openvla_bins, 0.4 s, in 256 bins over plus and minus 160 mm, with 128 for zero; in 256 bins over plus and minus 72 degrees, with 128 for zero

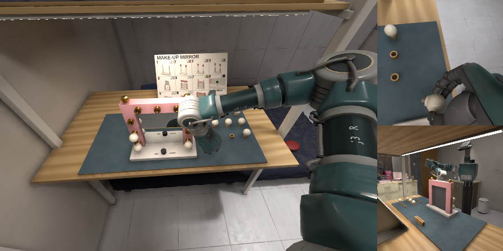R 70 62 608, -15 25 96, 81 58 -2, 27, tips 15 23 124, 24 64 125, 6 65 125, -10 43 55, -22 41 51. Base. Head -17 45. Camera 591, 0 -71 -71

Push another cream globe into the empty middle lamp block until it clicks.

90 132 111 156 106 109 31 128 128 128 128 128 128 128 128 128 128 128 128 128 128 128 128 128 128 128 128
